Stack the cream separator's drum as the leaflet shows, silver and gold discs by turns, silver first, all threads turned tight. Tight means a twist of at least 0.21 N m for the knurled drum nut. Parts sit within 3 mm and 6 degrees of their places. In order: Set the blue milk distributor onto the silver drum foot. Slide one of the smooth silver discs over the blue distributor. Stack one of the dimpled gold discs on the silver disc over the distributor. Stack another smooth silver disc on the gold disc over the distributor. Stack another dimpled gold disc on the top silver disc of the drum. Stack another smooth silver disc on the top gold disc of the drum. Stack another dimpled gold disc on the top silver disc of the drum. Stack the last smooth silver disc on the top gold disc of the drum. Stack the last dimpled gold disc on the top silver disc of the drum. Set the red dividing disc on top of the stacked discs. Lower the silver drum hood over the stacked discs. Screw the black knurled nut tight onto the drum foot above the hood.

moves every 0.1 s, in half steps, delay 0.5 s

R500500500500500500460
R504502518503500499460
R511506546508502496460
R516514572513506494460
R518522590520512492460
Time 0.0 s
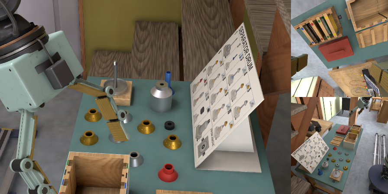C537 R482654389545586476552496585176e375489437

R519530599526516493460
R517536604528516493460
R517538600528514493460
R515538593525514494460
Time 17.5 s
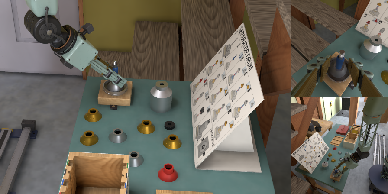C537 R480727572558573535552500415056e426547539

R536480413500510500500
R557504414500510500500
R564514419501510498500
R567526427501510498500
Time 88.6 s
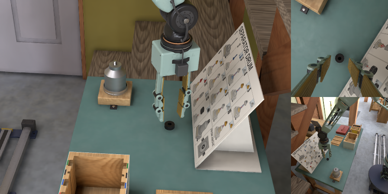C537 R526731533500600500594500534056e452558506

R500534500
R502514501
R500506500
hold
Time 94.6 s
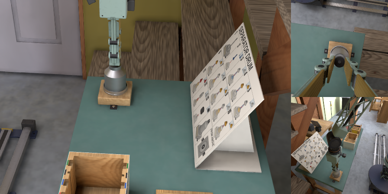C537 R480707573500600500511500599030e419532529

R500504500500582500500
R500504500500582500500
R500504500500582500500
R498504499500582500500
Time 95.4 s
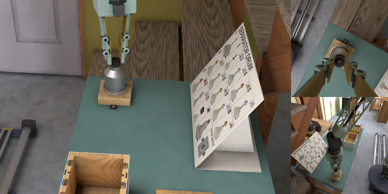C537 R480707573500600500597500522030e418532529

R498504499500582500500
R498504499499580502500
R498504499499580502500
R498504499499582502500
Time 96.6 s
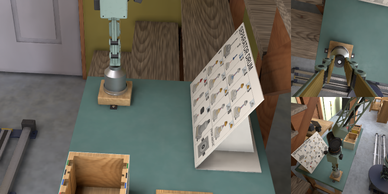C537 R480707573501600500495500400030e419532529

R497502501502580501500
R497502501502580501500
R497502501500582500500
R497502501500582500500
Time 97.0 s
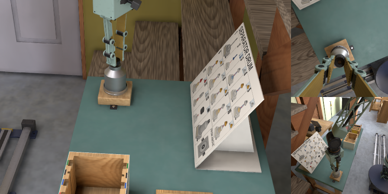C537 R480707572500600500438500422030e419532529

R499502502502580501500
R499502502502580501500
R499502502502582501500
R499502502500582500500
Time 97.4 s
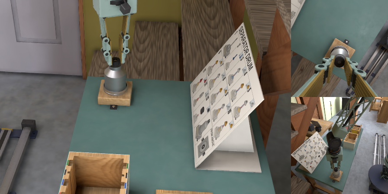C537 R480707572500600500404500472030e419532529

R499502502500570500500
R499502502500540500500
hold
hold
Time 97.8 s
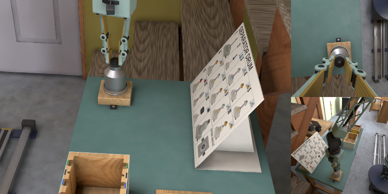C537 R480708572500600500405500533030e419532529

R499502502500500500514
hold
hold
hold
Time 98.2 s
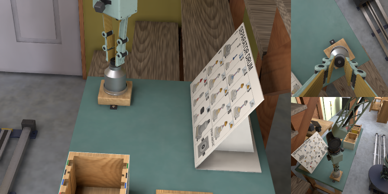C537 R480708572500600500426500568030e419532529

hold
R500500500502476501500
R501500498502442501500
R501500498500422500500
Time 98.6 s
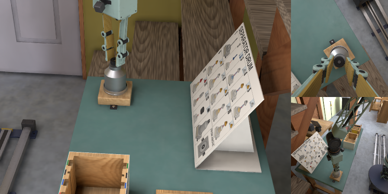C537 R480708573500600499426500568043e419532529

R500500500500418500500
R499500502500418500500
R500500500500418500500
R500500500500418500500
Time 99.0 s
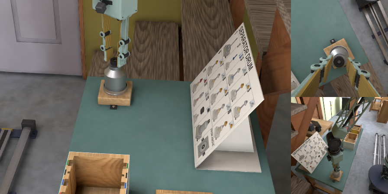C537 R480708573500600500418500557044e419532529

R500500500500420500500
R500500500500420500500
R500500500500420500500
R500500500500420500500
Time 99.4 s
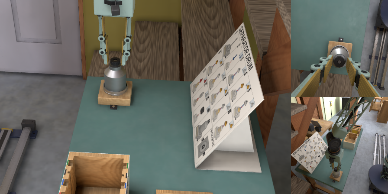C537 R480708573500600500400500498044e419532529

R500500500500418500500
R500500500500418500500
R500500500500420500500
R500500500500420500500
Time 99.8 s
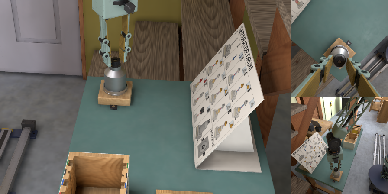C537 R480708573500600500420500440044e419532529

R500498500500418500500
R500500500500418500500
R500500500500420500500
R500500500500422500500
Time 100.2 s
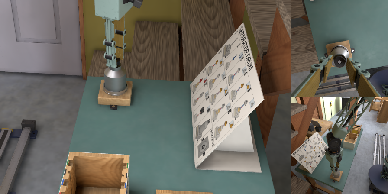C537 R480708573500600500471500404044e419532529

R500500500500422500500
R500500500500422500500
R500500500500422500500
R500500500500422500500
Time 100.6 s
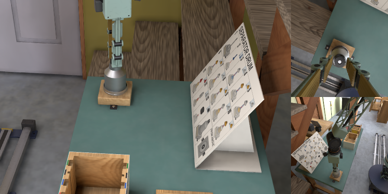C537 R480708573500600500532500405044e419532529

R500500500500422500500
R500500500500422500500
R500498500500422500500
R500500500500422500500
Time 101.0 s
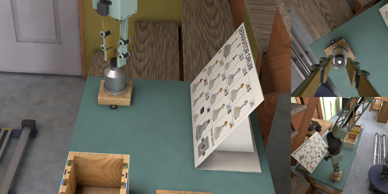C537 R480708573500600500580500441044e419532529

R500500500500424500500
R500500500500424500500
R500500500500422500500
R500500500500422500500
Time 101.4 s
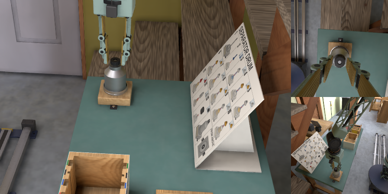C537 R480708573500600500600500497044e419532529

R500500500500422500500
R500500500500422500500
R500500500500422500500
R500500500500420500500
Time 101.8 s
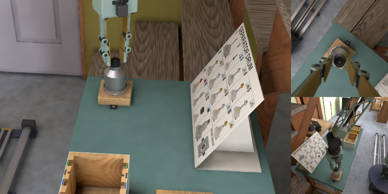C537 R480708573500600500585500553044e419532529

R500500500500418500500
R500500500500418500500
R500500500500420500500
R500500500500442500500
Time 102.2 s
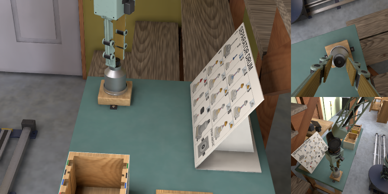C537 R480708573500600500539500592044e419532529

R500500500500474500500
hold
R500500500500502500460
R500500500500502500460
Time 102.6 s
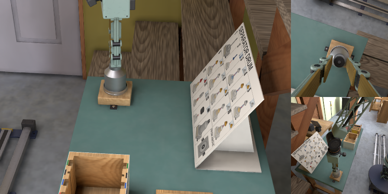C537 R480708573500600500478500597044e419532529

R500500500500500500460
R500500500500500500461
hold
hold
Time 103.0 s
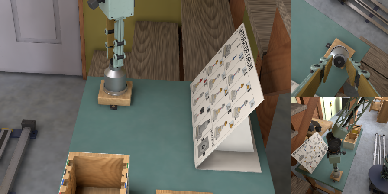C537 R480708573500600500459500591044e419532529

hold
R500500500502522501500
R500500500502556501500
R500500500500576500500
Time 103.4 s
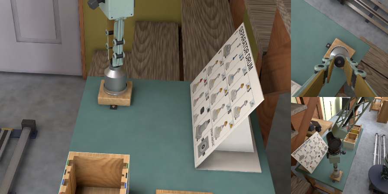C537 R480708573500600500460500592031e419532529

R499500502500580500500
R499500502500580500500
R500500500500582500500
R500500500500582500500
R500500500500580500500
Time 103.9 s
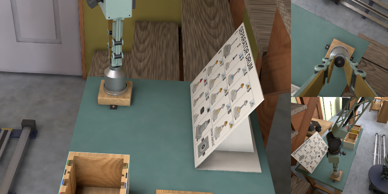C537 R480708573500600500479500598031e419532529

R498500499500580500500
R498500499500578500500
R500500500500578500500
R500500500500578500500
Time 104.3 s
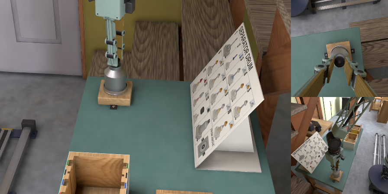C537 R480708573500600500540500592031e419532529

R498500499500578500500
R498500499500578500500
R498500499500578500500
R498500499500578500500
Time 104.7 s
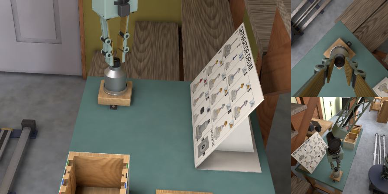C537 R480708573500600500585500552031e419532529

R498500499500580500500
R498500499500580500500
R498500499500580500500
R498500499500582500500
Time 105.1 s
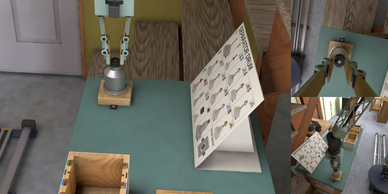C537 R480708573500600500600500494031e419532529

R498500499500582500500
R498500499500580500500
R498500499500580500500
R497500501500582500500
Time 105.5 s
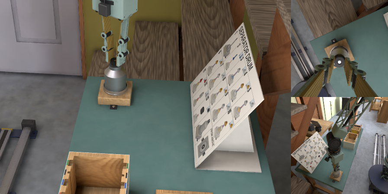C537 R480708573500600500578500438031e419532529

R497500501500582500500
R498500499499580502500
R498500499499580502500
R498500499500582500500
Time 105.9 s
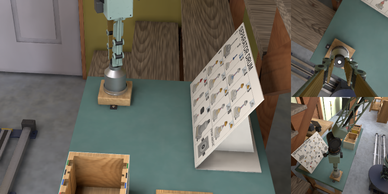C537 R480708573500600500527500404031e419532529

R497500501500582500500
R497500501499580502500
R498500499502580501500
R498500499502582501500
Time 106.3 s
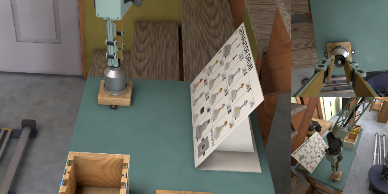C537 R480708573500600500466500406031e419532529

R500500500500582500500
R499500502500580500500
R497500501500580500500
R499500502502582501500
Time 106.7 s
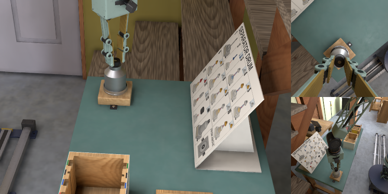C537 R480708573500600499417500444031e419532529

R500500500502582501500
R500500500502578501500
R499500502500552500500
R499500502500520500500
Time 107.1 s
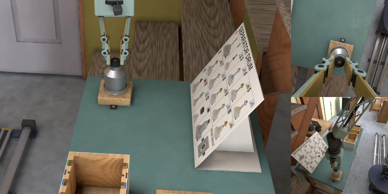C537 R480708573500600499400500503031e419532529

hold
hold
R500500500500500500513
hold
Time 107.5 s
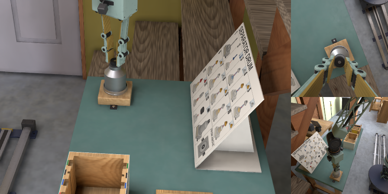C537 R480708572500600500420500560031e419532529

hold
hold
R500498500500486500500
R500500500500454500500
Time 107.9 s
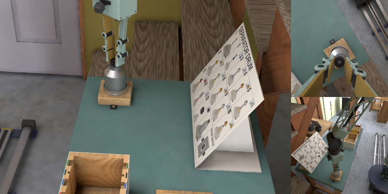C537 R480708573500600500426500567030e419532529

R500500500500428500500
R500500500499420502500
R500500500499420502500
R500500500500418500500
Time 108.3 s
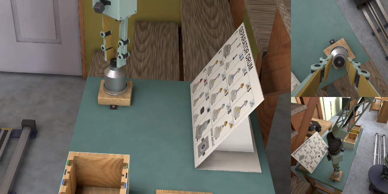C537 R480708573500600500426500568044e419532529

R500500500500418500500
R500500500500420500500
R500502500500420500500
R498500499500418500500
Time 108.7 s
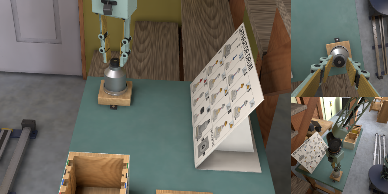C537 R480708573500600500404500527044e419532529

R500498500500418500500
R500500500500420500500
R500500500500420500500
R500500500500418500500
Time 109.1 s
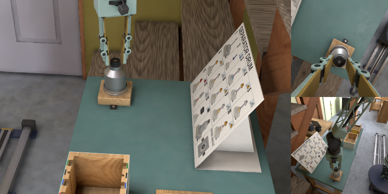C537 R480708573500600500406500466044e419532529

R500500500500418500500
R500500500500420500500
R500500500500420500500
R500500500500418500500
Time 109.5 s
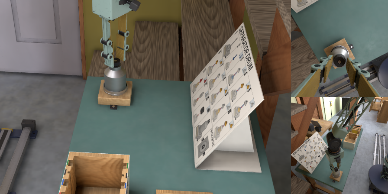C537 R480708573500600500444500417044e419532529

R500500500500420500500
R500500500500420500500
R500500500500420500500
R500500500500420500500
